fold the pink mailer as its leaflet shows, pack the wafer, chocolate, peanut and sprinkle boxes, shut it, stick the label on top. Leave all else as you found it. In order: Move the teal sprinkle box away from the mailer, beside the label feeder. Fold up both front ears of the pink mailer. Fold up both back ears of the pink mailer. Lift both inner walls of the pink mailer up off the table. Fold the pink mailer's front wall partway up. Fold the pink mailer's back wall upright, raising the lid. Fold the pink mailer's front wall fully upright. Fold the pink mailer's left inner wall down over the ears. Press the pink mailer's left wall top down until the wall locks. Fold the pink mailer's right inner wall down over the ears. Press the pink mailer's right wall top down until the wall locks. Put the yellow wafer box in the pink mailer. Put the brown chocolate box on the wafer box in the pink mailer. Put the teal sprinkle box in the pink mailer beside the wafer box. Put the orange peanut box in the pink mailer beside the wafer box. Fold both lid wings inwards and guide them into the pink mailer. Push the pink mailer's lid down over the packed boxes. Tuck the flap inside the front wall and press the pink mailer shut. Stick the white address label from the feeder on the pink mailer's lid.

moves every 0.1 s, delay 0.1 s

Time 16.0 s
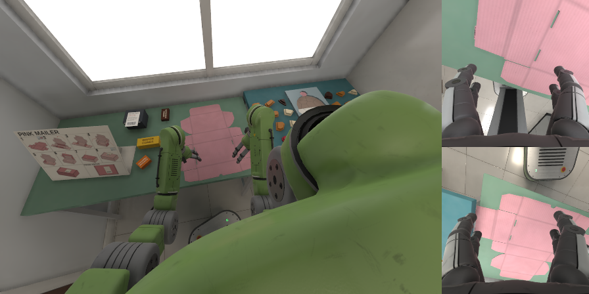C561 R533664340500600500415500447126t518426647i518574647m482574647r482426647e536625267 L453683330500600500585500553126t518574647i518426647m482426647r482574647e453636255 E469560

R500499499 L500499499
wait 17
R498499502 L497498497501500499500t500499500i500501500m500501500r500499500
R493498518t500506500i500494500m500494500r500506500e499495519 L481491489502500496500t500494500i500506500m500506500r500494500e498502497
R486497535t500512500i500489500m500489500r500511500e498490534 L464484481504500494500t500488500i500512500m500512500r500488500e493503493
R477498538499500502500t500511500i500489500m500489500r500511500e497488539 L455481478506500492500t500489500i500512500m500512500r500488500e491504489
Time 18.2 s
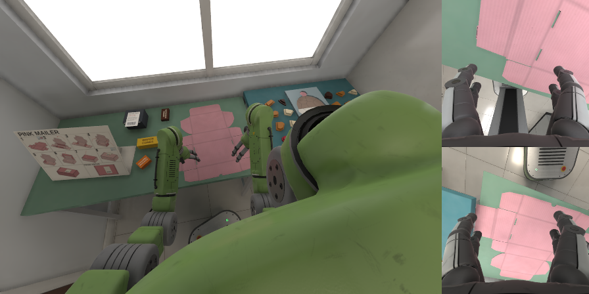C561 R531664343500600500415500447126t518427647i518572647m482572647r482428647e536625270 L449682328502600501585498553126t518572647i518428647m482428647r482572647e451637253 E469560

R470501533498500505500t500509499i500490499m500490499r500511499e495493538 L454481477506500491500t500491500i500511500m500511500r500489500
R462506526497500508500t500506500i500489500m500489500r500511500 L455480476505500491500t500494500i500511500m500511500r500489500
R457509520495500510500t500505500i500489500m500489500r500511500 L458481477504500492500t500495500i500511500m500511500r500489500
R454511517494500512500t500506500i500488500m500488500r500512500 L469486483503500495500t500495500i500511500m500511500r500489500
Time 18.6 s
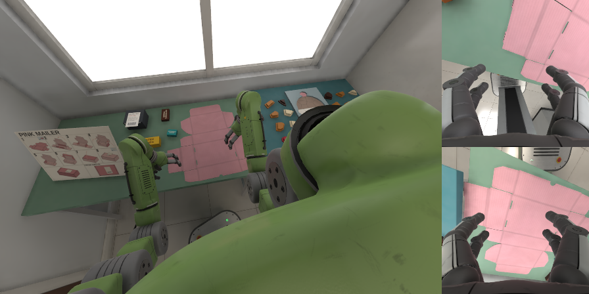C561 R518666358494600495416492447101t518441647i518558647m482558647r482443647e534623287 L431674319515598510583482552100t518559647i518443647m482443647r482557647e445639244 E469560

R456510516495500511500t500507500i500489498m500489498r500511498 L481491490502500497500t500493500i500511498m500511498r500489498
R474506510497500507500t500508500i500489494m500489494r500511494 L492496496t500492500i500511493m500511493r500489493
R491501503t500508500i500488488m500488488r500512487 Lt500491500i500512488m500512488r500488488
Rt500508498i500487486m500487486r500512486 Lt500491498i500512486m500512486r500488486
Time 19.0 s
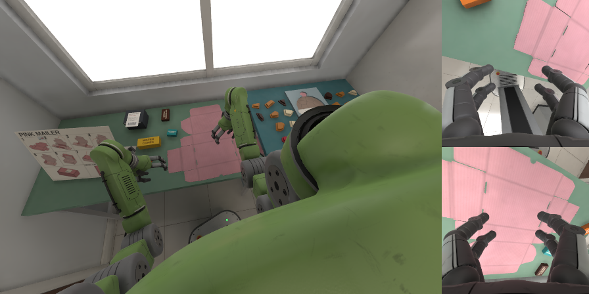C561 R501670364481597487418477448078t518449647i518543645m482543645r482457645e530624298 L422670314521597514582475551078t518551647i518457645m482457645r482543645e441639242 E469560

Rt500509495i500489490m500489490r500511490 Lt500491494i500511490m500511490r500489490
Rt500509491i500496495m500496495r500504495 Lt500491491i500504495m500504495r500496495
Rt500510487i500497498m500497498r500503498 Lt500491487i500503498m500503498r500497498
Rt500511488 L499499499t500489489
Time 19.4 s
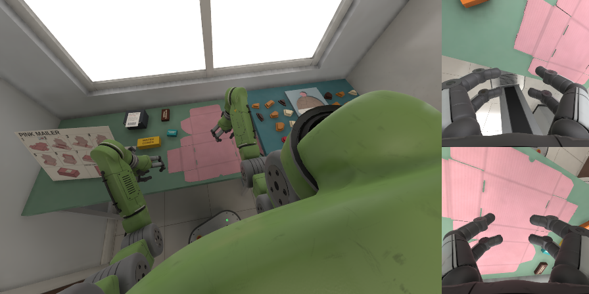C561 R501670364480597487418476448053t518461642i518530631m482530631r482470631e530624298 L422670314520597513582476552052t518539642i518471631m482471631r482529631e441639242 E469560

R500499499t500508496i500496498m500496498r500504499 Lt500492497i500504499m500504499r500496499
Rt500504504i500487496m500487496r500513496 Lt500496504i500513496m500513496r500487496
Rt500495503i500500501m500500501r500500501 Lt500505503i500500501m500500501r500500501
Rt500499497i500503501m500503501r500497501 Lt500501496i500497501m500497501r500503501
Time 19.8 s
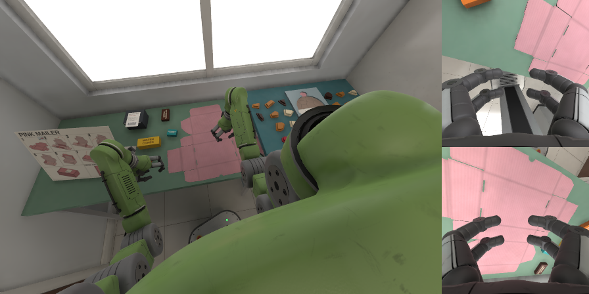C561 R501670363480597487418476448038t518471634i518525629m482525629r482475629e530624298 L422670314520597513582476552038t518529634i518475630m482475630r482525629e441639242 E469560

Rt500501495i500506502m500506502 Lt500499494
Rt500504496 Lt500496496 B499501496
B496502483
Rt500502499i500499500m500499500r500501500 Lt500497499i500503499m500503499r500497499 B491504465
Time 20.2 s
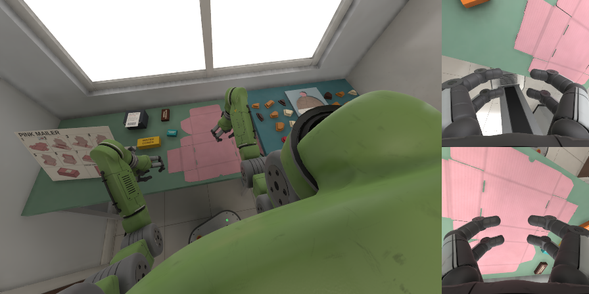C561 R501670364480597487418476448040t518471631i518527630m482527630r482473630e530624298 L422670314520597513582476552040t518529631i518473630m482473630r482527630e441639242 E469560

Rt500501500i500501500m500501500r500500501 Lt500499500i500500501m500500501r500500501 B488507450
Li500499500m500499500r500501500 B485509441
Ri500501500m500501500r500499500 B484509437
Lt500501500i500499500m500499500r500501500 B485508440
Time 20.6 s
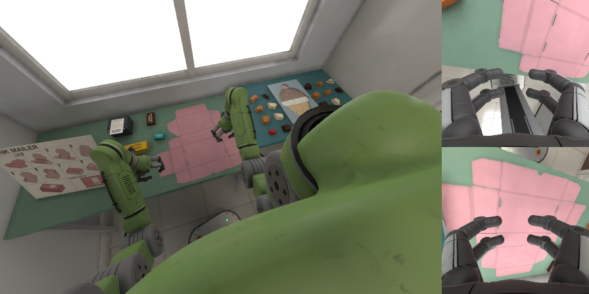C561 R501670363480597487418476448039t518472630i518528630m482528630r482472631e530624297 L422670313520597513582476551038t518527630i518473631m482473631r482527631e441639241 E469560

R499500499 B488507448
B491505462
B495503479
hold
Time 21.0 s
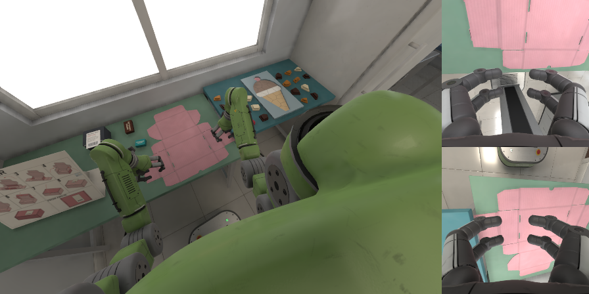C561 R500670364480597487418476448039t518472630i518528630m482528630r482472631e530625299 L421670314520597513582476552040t518528630i518472631m482472631r482528631e440639243 E469560

L500500499
hold
hold
hold
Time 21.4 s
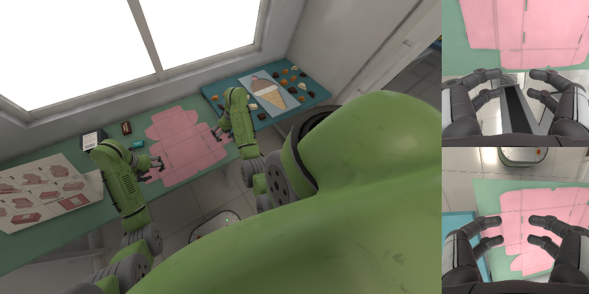C561 R501670363480597487418476448039t518472630i518528630m482528630r482472631e531624298 L422670313521597513582476552040t518528630i518472631m482472631r482528631e441639242 E469560

R501499498 L501499498
R500504499e500504501 L500504499e499504501
R500511499e500512501 L499511499e499512501
R500519499e500519501 L500519499e499519501
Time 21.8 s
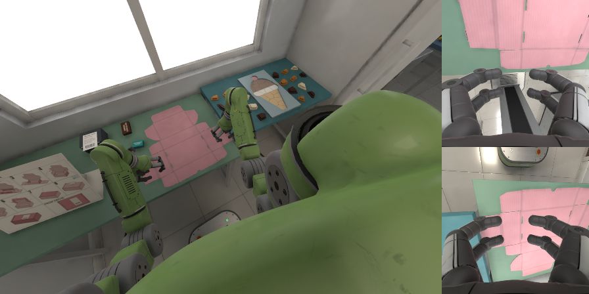C561 R501670364480597487418476448039t518472630i518528630m482528630r482472631e530625298 L422670314520597513582476551040t518528630i518472631m482472631r482528631e441639242 E469560

R500524500e500523501 L500524500e500522500
R500526499e500524501 L500526499e500522499
R500523499e500523500 L500524499e500522500
R500521498e500522501 L501521499e500522501
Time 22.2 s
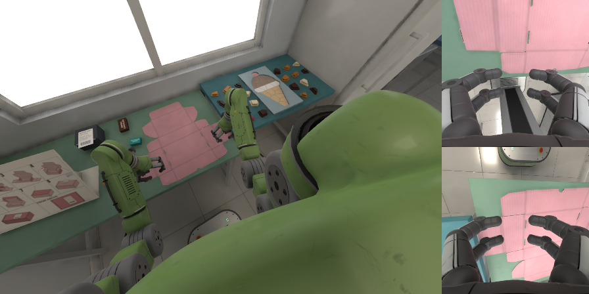C561 R501671363480597487418476448039t518472630i518528630m482528630r482472631e531625298 L422671313520597513582476551040t518528630i518472631m482472631r482528631e441639241 E469560

R500520498e500522501 L501520499e500522501
R500519499e500521501 L500519499e499521501
R500515499e499518502 L500515499e499520502
R500507499e500510502 L500507499e499512502
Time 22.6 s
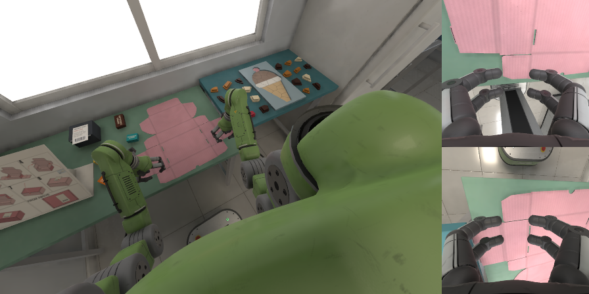C561 R501671363480597487418476448039t518472630i518528630m482528630r482472631e530625298 L422671314520597513582476552040t518528630i518472631m482472631r482528631e441639242 E469560

hold
hold
hold
hold
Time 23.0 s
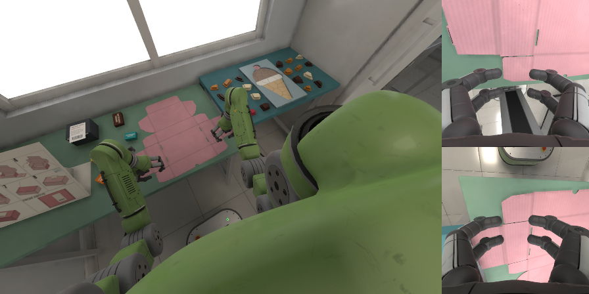C561 R501670363480597487418476448039t518472630i518528630m482528630r482472631e530624298 L422670314520597513582476552040t518528630i518472631m482472631r482528631e441639242 E469560

hold
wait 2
E508499
E532498
E565496
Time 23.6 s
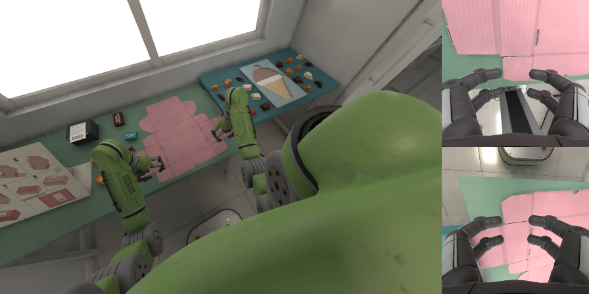C561 R502670363480597487418476449039t518472630i518528630m482528630r482472631e531624298 L422670314521597513583476551040t518528630i518472631m482472631r482528631e441639242 E470560

E594494
E610493
E606493
E583494
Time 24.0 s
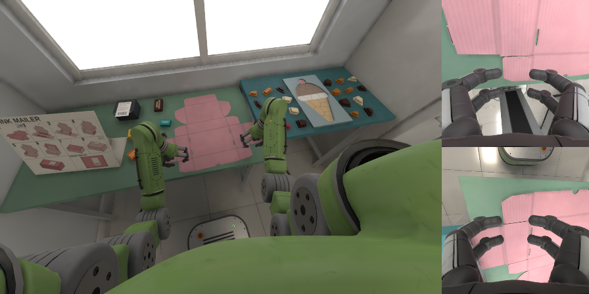C559 R544670355477597495405476479039t518472630i518528630m482528630r482472631e550625284 L453670335524597505595476520040t518528630i518472631m482472631r482528631e447639261 E489559

E550496
hold
hold
hold
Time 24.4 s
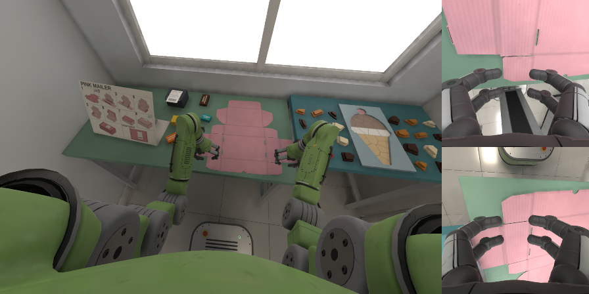C558 R577670338476597501403476507039t518472630i518528630m482528630r482472631e562625267 L484670345524597498597476493040t518528630i518472631m482472631r482528631e457640275 E506558

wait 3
Lt500500501i500500501m500500501r500500501
Lt500507507i500493507m500493507r500507507
Lt500522515i500477515m500477515r500523515
Lt500537515i500465515m500465515r500535515
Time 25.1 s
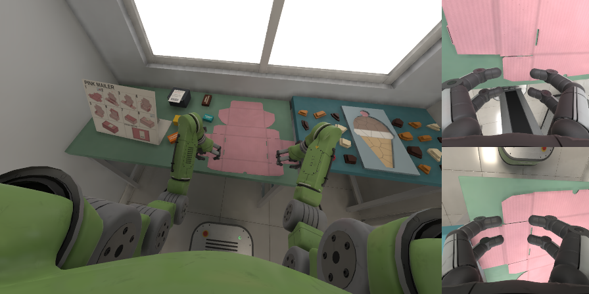C558 R578670337476597502403476508039t518472630i518528630m482528630r482472631e562625267 L485670345524597498597476492048t518532635i518468635m482468635r482532635e457640276 E506558

Lt500533509i500463508m500463508r500537508
Lt500523502i500476502m500476502r500524502
Lt500512499i500488499m500488499r500512499
Lt500506499
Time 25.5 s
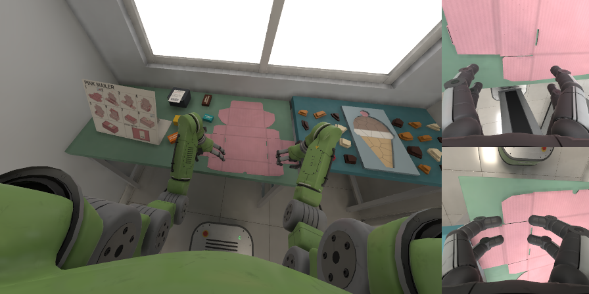C558 R578670337476597502403476508039t518472630i518528630m482528630r482472631e562625267 L485670345524597498597476492126t518570648i518428647m482428647r482572647e457640276 E506558

hold
L499499501500498501500t500494500i500504500m500504500r500496500
L497497507499491502500t500487500i500510500m500510500r500490500
L496495513499486504500t500488500i500512500m500512500r500488500
L496495516499484505500t500491500i500511500m500511500r500489500
